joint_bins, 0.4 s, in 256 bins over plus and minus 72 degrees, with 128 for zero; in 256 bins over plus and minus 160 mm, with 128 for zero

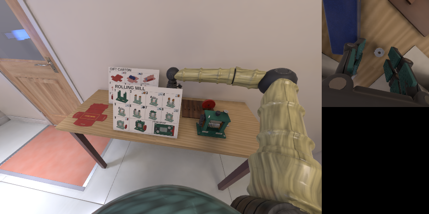R joints 107 49 70 102 100 81 141, 756 -242 846, 0 1 -100, -100 1 0, 50. Torso joints 502. Camera 133 -20 1360, 74 -17 -65, -23 -97 0

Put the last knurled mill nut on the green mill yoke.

126 128 126 132 126 125 132 114 128
